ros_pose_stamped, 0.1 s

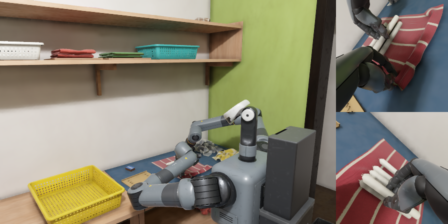R 599 -213 45, -6 0 -100, 100 -6 -6, 13, tips 17 31 124, 25 60 125, 6 61 125, -14 59 121. L 498 -101 25, 0 1 -100, -81 59 1, 0, tips 19 -58 117, 25 -65 123, 6 -42 122, -13 -53 121. Base. Camera -389 834 663, 72 -67 -20, -69 -73 -2
right_pose: {position: {x: 0.5991, y: -0.2127, z: 0.0455}, orientation: {x: -0.726, y: -0.687, z: 0.021, w: 0.021}}
right_gripper: {position: 0.0133}
right_thumb: {thumb_x: 0.0165, thumb_y: 0.0307, thumb_z: 0.1243}
right_index: {index_x: 0.0247, index_y: 0.0603, index_z: 0.1254}
right_middle: {middle_x: 0.0056, middle_y: 0.0608, middle_z: 0.1247}
right_ring: {ring_x: -0.0137, ring_y: 0.0592, ring_z: 0.1211}
left_pose: {position: {x: 0.4980, y: -0.1009, z: 0.0245}, orientation: {x: -0.452, y: 0.892, z: 0.004, w: 0.002}}
left_gripper: {position: 0.0000}
left_thumb: {thumb_x: 0.0189, thumb_y: -0.0581, thumb_z: 0.1168}
left_index: {index_x: 0.0251, index_y: -0.0645, index_z: 0.1233}
left_middle: {middle_x: 0.0056, middle_y: -0.0421, middle_z: 0.1217}
left_ring: {ring_x: -0.0131, ring_y: -0.0533, ring_z: 0.1208}
base: {forward: 0.0000, left: 0.0000, turn_left: 0.000}

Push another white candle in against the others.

right_pose: {position: {x: 0.6072, y: -0.2139, z: 0.0433}, orientation: {x: -0.726, y: -0.687, z: 0.020, w: 0.021}}
right_gripper: {position: 0.0004}
right_thumb: {thumb_x: 0.0175, thumb_y: 0.0441, thumb_z: 0.1205}
right_index: {index_x: 0.0237, index_y: 0.0532, index_z: 0.1232}
right_middle: {middle_x: 0.0056, middle_y: 0.0581, middle_z: 0.1241}
right_ring: {ring_x: -0.0137, ring_y: 0.0573, ring_z: 0.1205}
left_pose: {position: {x: 0.4979, y: -0.1011, z: 0.0245}, orientation: {x: -0.452, y: 0.892, z: 0.004, w: 0.002}}
left_thumb: {thumb_x: 0.0210, thumb_y: -0.0702, thumb_z: 0.1096}
left_index: {index_x: 0.0242, index_y: -0.0536, index_z: 0.1198}
left_middle: {middle_x: 0.0056, middle_y: -0.0381, middle_z: 0.1188}
left_ring: {ring_x: -0.0130, ring_y: -0.0534, ring_z: 0.1208}
